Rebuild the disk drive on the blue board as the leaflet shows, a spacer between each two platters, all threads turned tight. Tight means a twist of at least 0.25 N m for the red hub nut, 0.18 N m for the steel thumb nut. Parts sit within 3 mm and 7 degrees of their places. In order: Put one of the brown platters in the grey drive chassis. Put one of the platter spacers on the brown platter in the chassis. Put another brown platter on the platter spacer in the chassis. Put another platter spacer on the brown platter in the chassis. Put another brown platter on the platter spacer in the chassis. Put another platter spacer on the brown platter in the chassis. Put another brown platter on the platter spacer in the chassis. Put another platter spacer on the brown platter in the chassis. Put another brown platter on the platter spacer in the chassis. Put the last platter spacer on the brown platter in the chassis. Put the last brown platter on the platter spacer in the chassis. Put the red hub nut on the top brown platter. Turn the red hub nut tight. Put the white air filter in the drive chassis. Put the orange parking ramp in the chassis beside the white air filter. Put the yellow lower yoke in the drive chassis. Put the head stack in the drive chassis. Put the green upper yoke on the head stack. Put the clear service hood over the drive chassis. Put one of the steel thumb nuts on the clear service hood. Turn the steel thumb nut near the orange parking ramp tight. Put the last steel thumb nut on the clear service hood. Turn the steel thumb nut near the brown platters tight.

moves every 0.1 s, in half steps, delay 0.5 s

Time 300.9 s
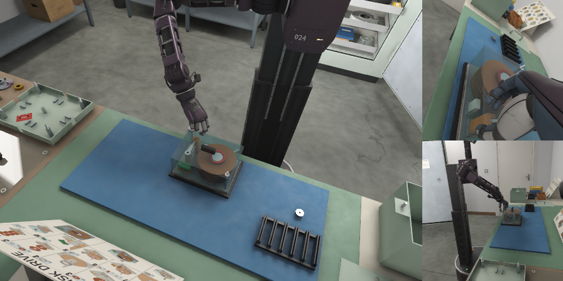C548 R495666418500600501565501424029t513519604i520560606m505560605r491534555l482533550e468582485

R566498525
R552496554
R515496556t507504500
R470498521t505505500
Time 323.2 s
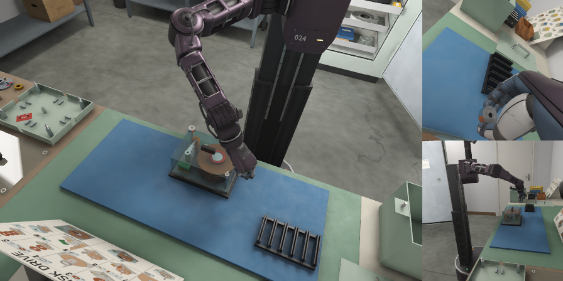C548 R528660369494599509577510437019t513522604i520553605m506553606r491535547l482535543e485586432

hold
hold
hold
hold
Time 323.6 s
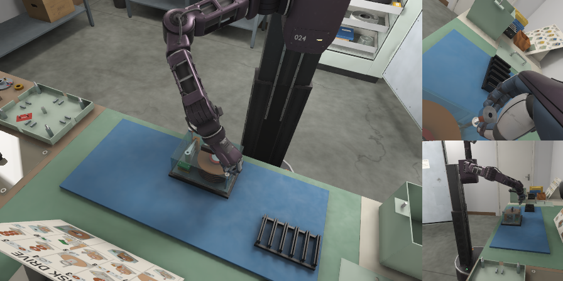C548 R519661372500600500582500443019t513522604i520553605m506553606r491535547l482535543e480590441

R503498504
hold
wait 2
R504508500499500502500e503494493
R504516500e504502495
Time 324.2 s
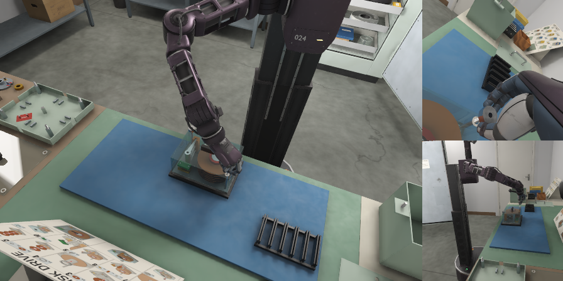C548 R519661372500600500582500443019t513522604i520553605m506553606r491535547l482535543e480590440

R504520500499500502500e505508494
R503522504
hold
hold
R504500502
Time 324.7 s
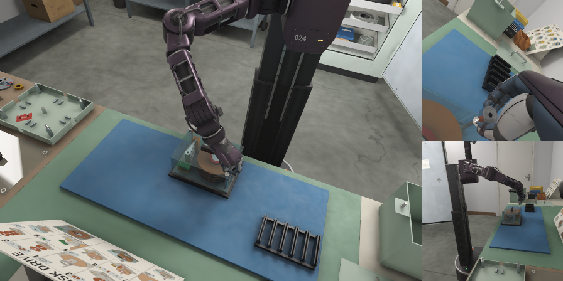C548 R519662372500600500582500443019t513522604i520553605m506553606r491535547l482535543e480589440

hold
R504500502500504500500
R502502501500528500500
R502504501501552503500i500496499m499493497r500501500l500501500
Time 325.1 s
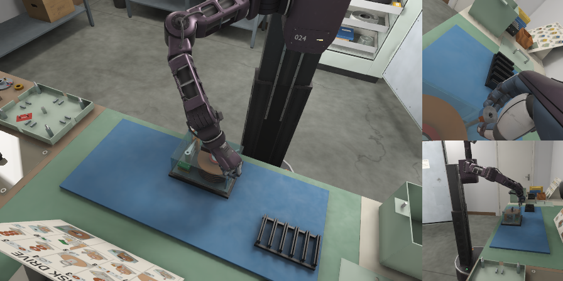C548 R519666372499600500582500443018t513522604i520553605m506553606r491535547l482535543e481591439

R502502501499558502500
R503502504500554500500e496486505
R504502502501544498500
R502502501499526497500
R502502501498510499500
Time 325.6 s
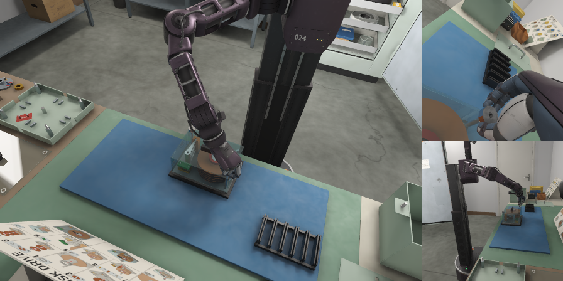C548 R519666372499600500578501438018t513522604i520552605m506553606r491535547l482535543e481590440

hold
hold
hold
Rt501508498i499498499m500496498
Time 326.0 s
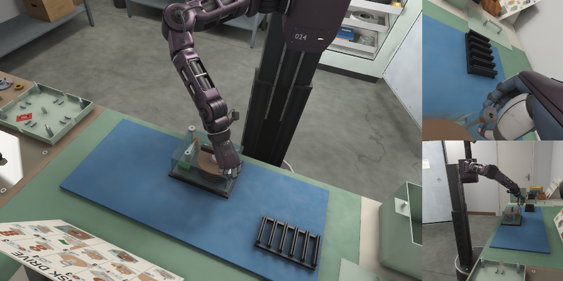C548 R520666372499600500550501413018t512522604i520552605m505553605r491536547l482536543e480586440

Rt500501500i500499500m500499500
Rt500498500i500502500m500502500
Rt500496500i500504500m500504500
Rt500496500i500505500m500505500
hold
Rt501500500i500504500m500504500r500498502l500499503
Ri500503500r500497503
Rr500498505l500499503
